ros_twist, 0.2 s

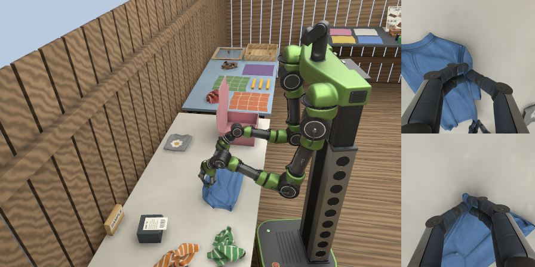R 465 -235 45, 17 -4 -98, -95 -28 -15, 0, tips 0 -8 146, 12 7 146, -12 8 146. L 556 31 96, 17 -4 -98, 82 -56 16, 0, tips 0 5 141, 12 -8 145, -12 -8 144. Base. Camera 502 1297 1299, 4 -82 -56, -100 0 -7

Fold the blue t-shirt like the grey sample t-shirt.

right_twist: {linear: {x: -0.017, y: 0.008, z: 0.002}, angular: {x: -0.01, y: -0.05, z: 0.04}}
right_gripper: {position: 0.000}
right_thumb: {thumb_x: 0.000, thumb_y: 0.000, thumb_z: 0.000}
right_index: {index_x: 0.000, index_y: 0.000, index_z: 0.000}
right_middle: {middle_x: 0.000, middle_y: 0.000, middle_z: 0.000}
left_twist: {linear: {x: -0.050, y: 0.011, z: 0.012}, angular: {x: -0.01, y: -0.05, z: 0.00}}
left_gripper: {position: 0.000}
left_thumb: {thumb_x: 0.000, thumb_y: 0.000, thumb_z: 0.000}
left_index: {index_x: 0.000, index_y: 0.000, index_z: 0.000}
left_middle: {middle_x: 0.000, middle_y: 0.000, middle_z: 0.000}
cmd_vel: {linear: {x: 0.000, y: 0.000}, angular: {z: 0.00}}
